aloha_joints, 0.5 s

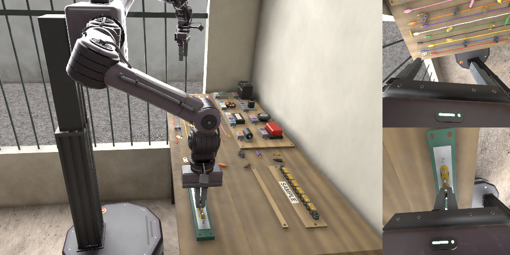R joints 82 93 -109 95 -62 -2 6, 327 -537 33, 0 0 -100, -100 9 0, 5. L joints 148 54 -139 117 -79 28 -60, 418 290 289, 0 0 -100, -36 -93 0, 110. Torso joints 805. Base. Camera 158 -1169 596, 19 88 -44, 98 -20 2
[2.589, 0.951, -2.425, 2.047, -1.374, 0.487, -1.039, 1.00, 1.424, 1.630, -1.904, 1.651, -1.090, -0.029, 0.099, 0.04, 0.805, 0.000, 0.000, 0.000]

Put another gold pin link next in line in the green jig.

[2.589, 0.952, -2.425, 2.048, -1.374, 0.486, -1.039, 1.00, 1.431, 1.638, -1.890, 1.663, -1.111, -0.031, 0.102, 0.15, 0.806, 0.000, 0.000, 0.000]
